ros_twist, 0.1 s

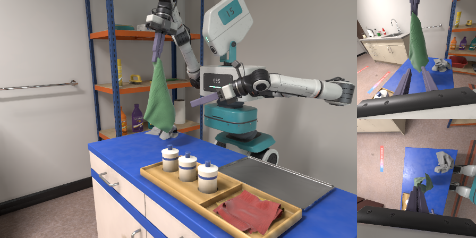R 503 -12 387, 24 -1 -97, -97 2 -24, 2. L 439 173 219, 41 -83 -37, -90 -44 -1, 35. Base. Camera 1114 934 404, -59 -77 -24, -79 61 -1

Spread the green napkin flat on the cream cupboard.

right_twist: {linear: {x: -0.004, y: -0.004, z: -0.001}, angular: {x: 0.16, y: 0.00, z: -0.57}}
right_gripper: {position: 0.000}
left_twist: {linear: {x: -0.003, y: -0.004, z: 0.000}, angular: {x: 0.00, y: 0.00, z: 0.04}}
left_gripper: {position: 0.035}
cmd_vel: {linear: {x: 0.000, y: 0.000}, angular: {z: 0.00}}
